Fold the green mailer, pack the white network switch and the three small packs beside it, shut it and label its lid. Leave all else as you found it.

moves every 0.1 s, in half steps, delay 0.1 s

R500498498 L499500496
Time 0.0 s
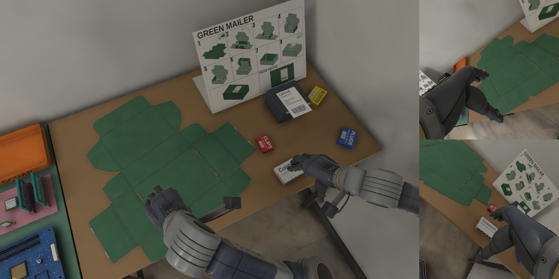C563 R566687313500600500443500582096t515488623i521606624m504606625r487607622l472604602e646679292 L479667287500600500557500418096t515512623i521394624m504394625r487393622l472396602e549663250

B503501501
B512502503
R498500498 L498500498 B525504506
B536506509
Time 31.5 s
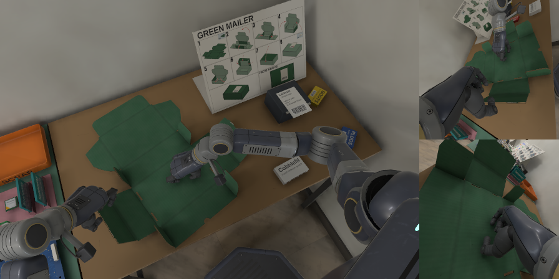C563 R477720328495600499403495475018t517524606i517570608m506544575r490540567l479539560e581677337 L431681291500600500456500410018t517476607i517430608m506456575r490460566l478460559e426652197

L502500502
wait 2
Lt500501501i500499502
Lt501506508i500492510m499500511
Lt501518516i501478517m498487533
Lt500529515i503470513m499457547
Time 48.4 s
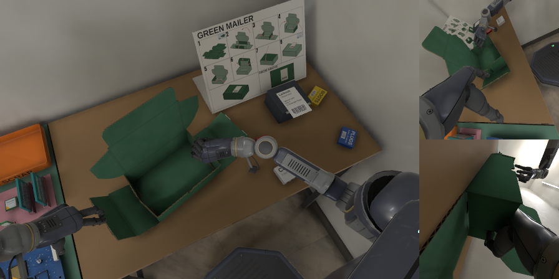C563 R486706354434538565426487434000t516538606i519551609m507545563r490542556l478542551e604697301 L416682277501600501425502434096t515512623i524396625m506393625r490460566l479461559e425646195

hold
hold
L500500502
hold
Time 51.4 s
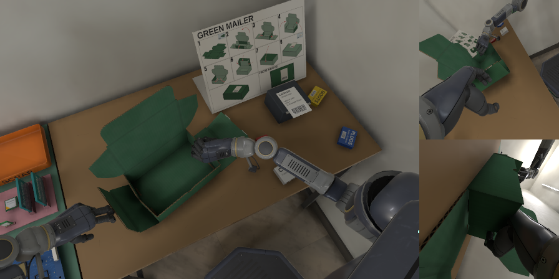C563 R486706355434535567426489433000t516538606i519551609m507545563r490542556l478542551e604697301 L426692286516598514426521436049t515482624i524419625m506419625r490460565l479461558e428659198

L547478541495500507500m500497501r500500502e490482520
L550480543493500507500t499513501m500494501e489482527
L550482545493500507500m500496500e488478533
L550486545493500507500
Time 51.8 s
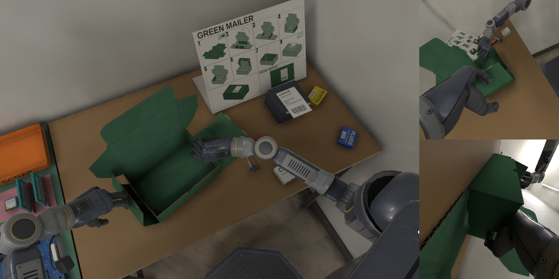C563 R486706355434535567426489433000t516538606i519551608m507545563r490542556l478542551e604698301 L436687295511599510425515435055t515488624i524418625m506418625r490460566l479461560e425654205

L550492545494500509500
L550502543492500510500
L547512541492500510500
L544520538492500510500e499488543
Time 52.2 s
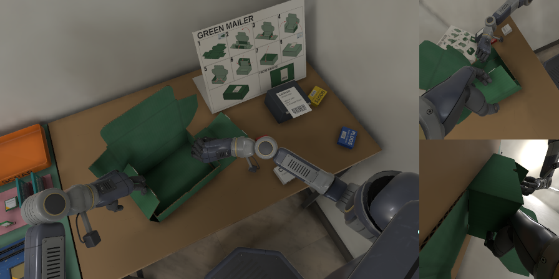C563 R486706355434535567426489433000t516538606i519551608m507545563r490542556l478542551e604697301 L446687304505600504424506435056t515489624i524418625m506417625r490460566l479461560e424651214

L539528533493500507500e501494536
L525540523m500501500e504508522
L513552512i500499500e507524507
L502558502e507528496
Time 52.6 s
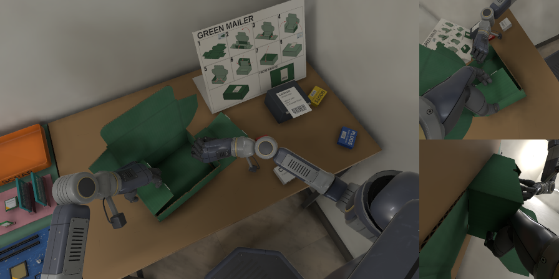C563 R486706355434535567426489433000t516538606i519551608m507545563r490542556l478542551e604697301 L453694310500600500424500435056t515489624i524419625m506418625r490460566l479461560e425652220

L498556498
L498536498
hold
hold
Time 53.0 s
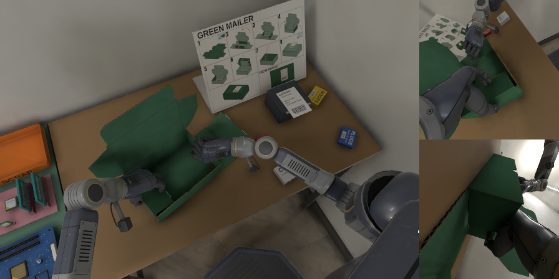C563 R486706355434535566427489433000t516538606i519551608m507545563r490542556l478542551e604697301 L453703310501600500424501435056t515489624i524418625m506418625r490460566l479461560e426656219

Lm500499501
L498500502t500496500i500504500m500499500
L498504509498506502500t500495500i500505500
L497508513498510502500t500495500i500505500
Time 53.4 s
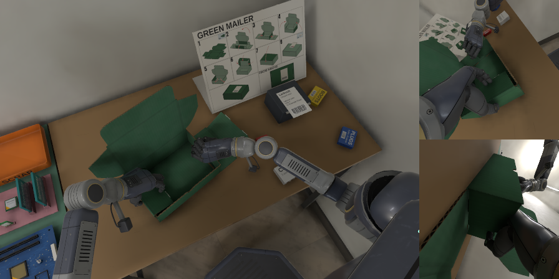C563 R486706355434536566426489433000t516538606i519551609m507545563r490542556l478542551e604697301 L453703310500600500423500436054t515487624i524420625m506417625r490460566l479461560e426656220

L494506509502508498500t500501500i500505500
L495506503503502495500t500492500i500503500m500504500r500500499l500500499
L496506499505500495500t499492499r500500498
L495506497505500495500t500491499l500500498
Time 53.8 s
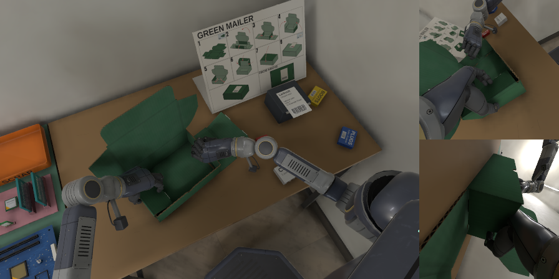C563 R486706355434536566426489433000t516538606i519551608m507545563r490542556l478542551e604697301 L452704311503600502421503439050t516485625i524422626m506420625r490460565l479461559e427658220

L496506499505500495500t500492499i499504499m500503499r500500498
L498506498503500495500i499506499m500503499
L500506498503500495500t500493499i499507499m500504499l500500499
L498506498503500495500t500492499m500503500r500499499
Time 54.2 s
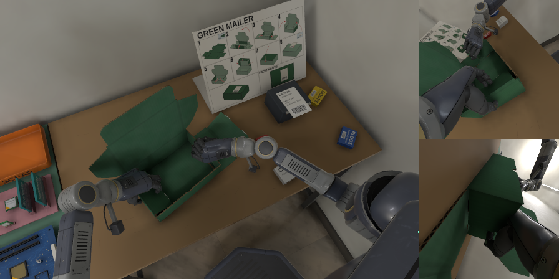C563 R486706355434536566426489433000t516538606i519551608m507545563r490542556l478542551e604697301 L451705310506600505421508439043t515481624i523424625m506423624r490460564l479461558e428660218

L498506498503500495500t500490499i500507500m500504500l500500499
L498506498503500495500t500489499m500504500r500499498
L500506500503502495500t500489498i500508499m500504499l501500499
L500504500503502495500t500488498i499509498m500505499
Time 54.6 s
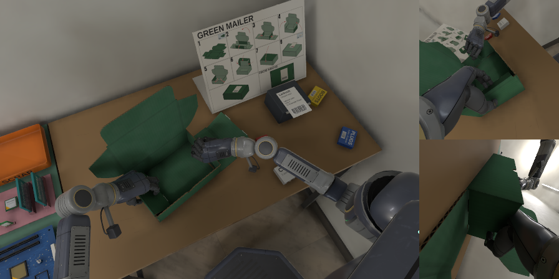C563 R486706355434536566426489433000t516538606i519551609m507545563r490542556l478542551e604698301 L450706310509599508422512439034t516477624i524428625m506428624r490459562l478461557e428662217

L500502500503500495500t500487497i499509498m500505499
R497522496504500507500 L500502500503500495500t500486497i499508498m500504499l500499499
Lt501485497i500507499m500504500r500500499
Lt501485497i500507499m500504500
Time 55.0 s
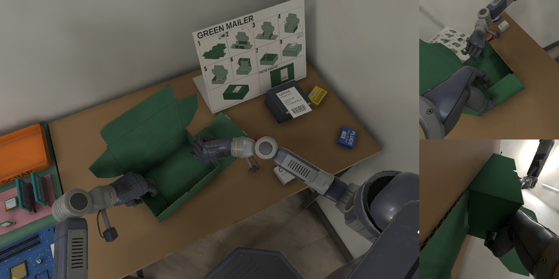C563 R486706355434535567426489433000t516538606i519551609m507545563r490542556l478542551e604698301 L449706309512599510422516440025t515473623i523433624m506433623r490459561l479460556e429663216

L505502503t501484496i499508499m500504500l500500499
L505502503t501482495i499509498m500505499
L505502503t501481494i499509498m500505498r500500499
L505502503t501480494i499509498m500505499
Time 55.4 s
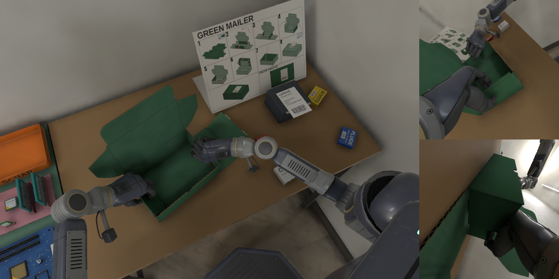C563 R486706355434535567427490433000t516538606i519551609m507545563r490542556l478542551e604698301 L449706309512599510422515440019t515470623i523436624m506437623r490459560l478460555e429663215

Lt501479493i499510497m500505498
Lt501478493i499511497m500506498l500500499
Lt501477492
Lt502476491i498511496m499507497r499499499
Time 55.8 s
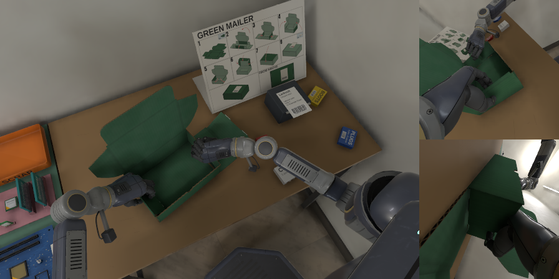C563 R486705355434535567427492432000t516538606i519551608m507545563r490542556l478542551e604697302 L448706309512599510422516439017t515469623i524437625m507438623r490459560l478460554e429664215

Lt502475491i498512496m499507497
Lm499508497
Lt502474490i499513496r500500499
Lt503473489i498513495m500509496l501499499
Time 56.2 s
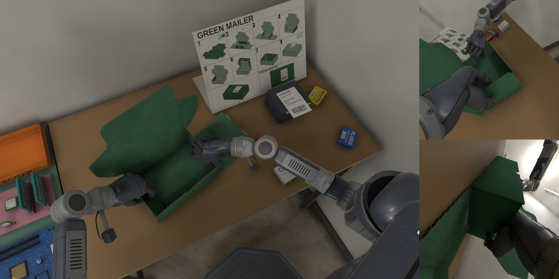C563 R486705355434534567427495432000t517538606i520551609m507545563r490542556l478542551e604697303 L448706309512599510422516439016t515469623i523437625m506438623r490458559l478460554e429664215

hold
Lt503471488i498514495m500510496
hold
Lt503470487i498515495m499511495r500500499
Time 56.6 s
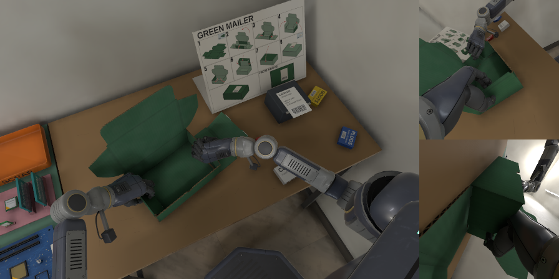C563 R486705355434533568427497431000t517538606i520551609m507545563r490542556l478542551e604696303 L448706309512599510422515439015t515468623i523438625m506438623r490458558l479459553e429663215

Lt503469486i498515494m499511494l500500499
L507504503500500498500t504468485i498516494r500499499
L505508503503500495500
L505514503501502496500t505467484i498517493m500512493
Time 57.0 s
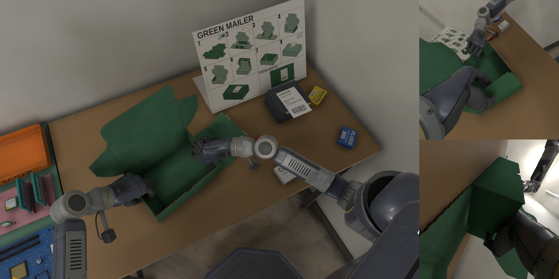C563 R486705355434533568428497431000t517538606i520551609m507545563r490542556l478542551e604696303 L448706308513599511422517439014t515467623i523438625m505439623r490457557l478459552e429664215

L505522503496502503500e499496506
L507528505490502510500t504468484i498518492m500514493r500500499
L509532506487502515500t505467483m499512495
L509536506487502515500
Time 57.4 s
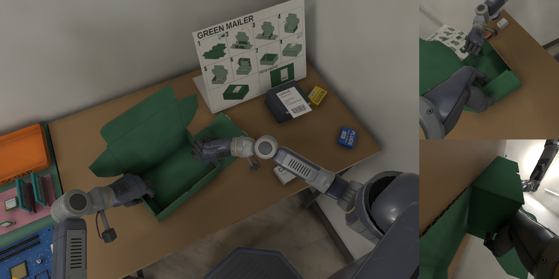C563 R486705355434534567427494432000t517538606i519551609m507545563r490542556l478542551e604697302 L447707308507600506421509439009t515464621i524440624m506440622r490457556l478459552e428661217

L509538506487500515500t505467483m499511495l500499499
L509540506484500513500
L509542506484502513500
L509542504488502511500
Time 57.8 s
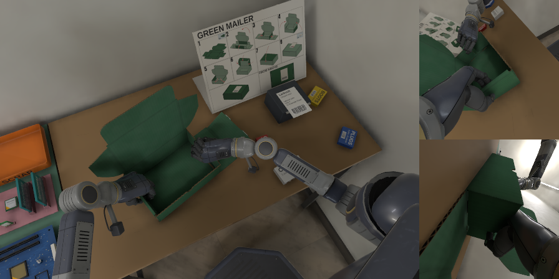C563 R486706355434535567426487434000t516538606i519551609m507545563r490542556l478542551e603698300 L447708308495600498421495439004t516463621i524445622m506445620r490457554l478458550e427657221

Li497511496r500500502
hold
L507536503495500497500
Lt505466482m500505498
hold
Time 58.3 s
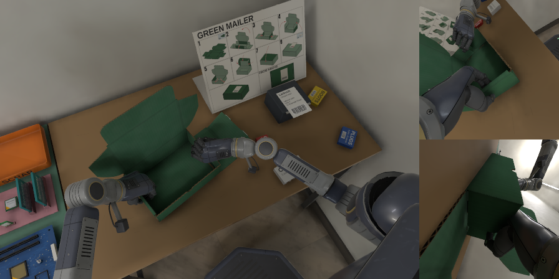C563 R486706355434535567426487434000t516538606i519551609m507545563r490542556l478542551e603698300 L448709308492600497421492439003t516464622i522446622m506446619r490457553l478458550e426656221

L507538503t504471486i499507497m500502500
L507540503496500499500t502478491i499503498m500499501
L507542503t501485495i499500500m500495502
L504544501495500495500t501488497i500498501m500494503
L504544501496500493500t500490498i501497502m500494503
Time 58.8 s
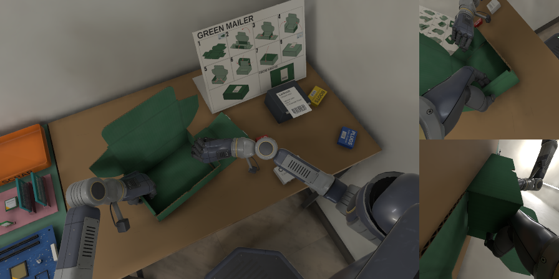C563 R487706355434536566426487434000t516538606i519551609m507545563r490542556l478542551e603698301 L448710309491599497421491439007t516466622i522445622m506443621r490457552l478458550e427656222

L504544499498500490500t500491498i501497502m500496502
Lt500490497i500497501
L499538496496498493500t500490497i500498500m500498500
Li500498500
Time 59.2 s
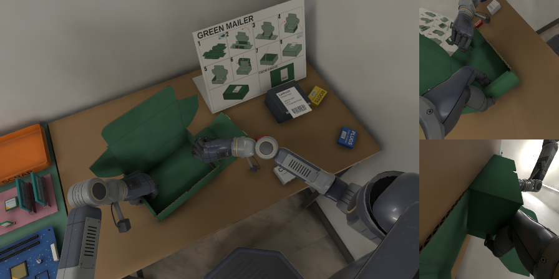C563 R487706355434535567426490433000t516538606i519551609m507545563r490542556l478542551e603697301 L449711309492600498421493440016t516471624i523442624m506438623r490458551l478458550e427658221

Lt500490497m500499500
Lt500490498m500499501
Lt500491498
Li500499500
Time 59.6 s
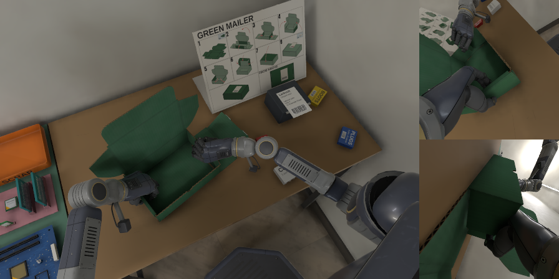C563 R487706355434535567426489433000t516538606i519551609m507545563r490542556l478542551e603697301 L449711310492600499421493439019t516472624i523440624m506436624r490458551l478458550e427658221

L497532495t500491498m500499500r500500504l500501501
L497524495t500496499i501496501m500498500r500501508l501502502
L497516495t500501500i501493501m500495501r500502511l501502507
L497508495495498495500t500504500i501492501m500495501r500502514l501502508e498496498
L497500495497498495500r500501514
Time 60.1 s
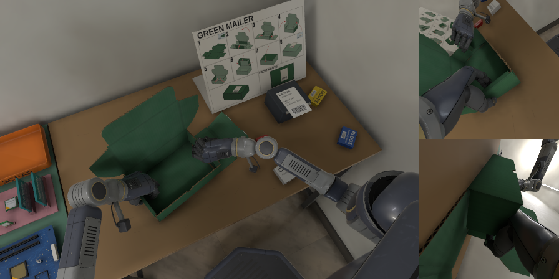C563 R487706355434535566426489433000t516538606i519551609m507545563r490542556l478542551e604698301 L449711309493600498421493439024t515473624i524435625m506433625r490459554l478460555e427657221

L497494496500500492500r500501513
L500488500502500489500r499500510
L502482502502498489500r499499509
L502482502502500491500r499499506
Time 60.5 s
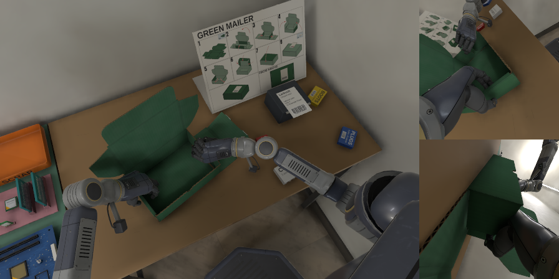C563 R486706355434535566427489433000t516538606i519551609m507545563r490542556l478542551e604698301 L449707309497600499421497439030t515476624i524431625m506431625r490460567l478461559e426657220

L502488502r500500499
Lr500500498
Lr501500496
hold
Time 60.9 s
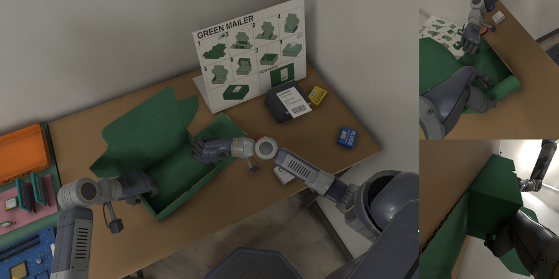C563 R486706355434536566426488433000t516538606i519551609m507545563r490542556l478542551e603698300 L449705309500600500421500439030t515476624i524431625m506431625r490460568l478461559e426657220

Lr500500498
hold
L498504500
hold
L500504500
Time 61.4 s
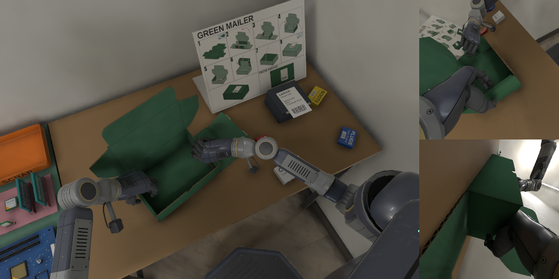C563 R486706355434536566426487434000t516538606i519551609m507545563r490542556l478542551e603698300 L449705309500600500421500439030t515476624i524431625m506431625r490460566l478461559e427657220

hold
hold
Rt504518488i504481485r500501500 L500466502
R495520497t501507496i501492495 L505434503500496500500e488464500
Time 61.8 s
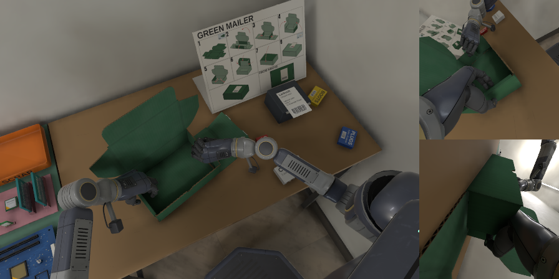C563 R486706354434536566426488433000t516538606i519551609m507545563r490542556l478542551e603698300 L449703309500600500421500439030t515476624i524431625m506431625r490460566l478461559e426656220

R493520497t500499500i500501500r500499500 L524442516500484500500
R493518495503500504500t500498500i499502500r500499500 L544470528500472500500
R497508495491500494500t500496501i498504501e492502502 L551500532500468500500
R501494494478500484500t500495501i499504501e491492526 L548522533500468500500
